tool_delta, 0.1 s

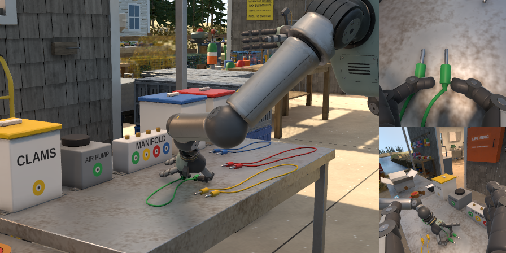R 216 39 1825, -93 7 -36, -35 5 93, 126, tips 0 -75 145, 23 74 147, 0 74 147, -23 74 147. L 16 479 1742, 10 70 70, 93 17 -31, 21, tips 0 20 129, 23 -103 129, 0 -19 130, -23 -103 129. Base. Camera 1286, 0 17 98, 100 0 0

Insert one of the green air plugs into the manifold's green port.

R500500500 L499500500500500500501t500501500i500501500m500500500r500501500 B500500500
